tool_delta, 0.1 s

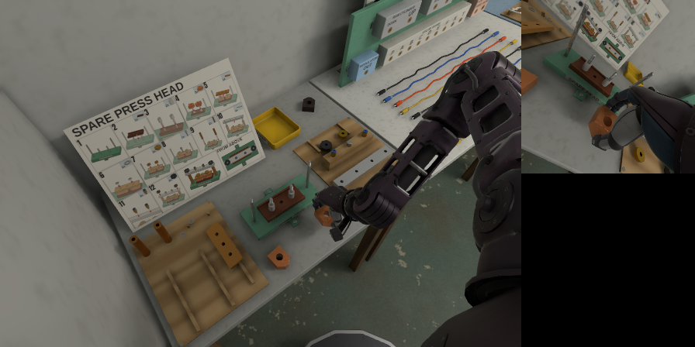R 122 693 361, 0 100 0, -50 0 87, 43, tips 13 11 105, 20 67 105, 6 67 106, -8 34 48, -18 34 44. Base. Camera 741, -5 81 58, 100 6 0

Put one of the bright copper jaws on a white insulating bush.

R513514486500500473485t501519497i499490499m500490498r500500499l500500500 B500500500
